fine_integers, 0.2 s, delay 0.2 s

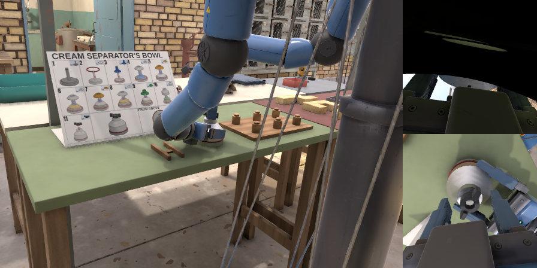R 411 5 102, 0 0 -100, -86 51 0, 64. L 410 7 40, 33 -90 -28, 94 35 0, 88. Base. Camera -408 623 379, 77 -55 -33, -56 -82 6
41096,499,10231,15547,-27299,-1,6407,41036,666,4044,11097,15929,-8325,8841,0,0,0

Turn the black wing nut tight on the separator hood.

41142,420,10213,25422,-18466,9,6406,41029,661,3727,11138,15999,-8261,7669,-2,-6,0
